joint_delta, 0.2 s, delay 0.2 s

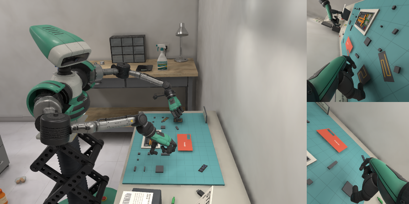R joints 109 65 -114 109 65 -48 46, 541 -242 83, 0 0 -100, 98 18 0, 33, tips 15 14 109, 15 80 110, 6 44 74, -10 40 66, -22 39 59. L joints 86 49 -95 73 123 -43 -94, 626 211 29, 44 0 -90, 0 100 0, 31, tips 16 -15 108, 16 -79 109, 6 -43 74, -10 -40 66, -21 -39 59. Torso joints 261. Base. Camera 583 -1165 752, -8 91 -40, 100 6 -4

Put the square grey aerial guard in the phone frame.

R500500500500500500500501t500499501i500500500m500500500r500500500l500500500 L487494503490501501493501t499501500i500500500m500500500r500500501l500500500 B500500500
